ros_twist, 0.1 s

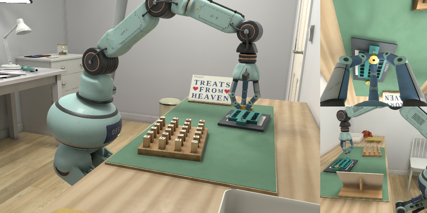R 585 -98 92, 0 0 -100, -89 46 0, 20, tips 0 -18 146, 16 9 146, -16 9 146. Base. Camera 652 -1195 345, -31 92 -24, 94 33 3

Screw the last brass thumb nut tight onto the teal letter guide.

twist: {linear: {x: 0.001, y: -0.001, z: -0.017}, angular: {x: 0.00, y: 0.00, z: 0.00}}
gripper: {position: 0.006}
thumb: {thumb_x: 0.000, thumb_y: 0.000, thumb_z: 0.000}
index: {index_x: 0.000, index_y: 0.000, index_z: 0.000}
middle: {middle_x: 0.000, middle_y: 0.000, middle_z: 0.000}
cmd_vel: {linear: {x: 0.000, y: 0.000}, angular: {z: 0.00}}
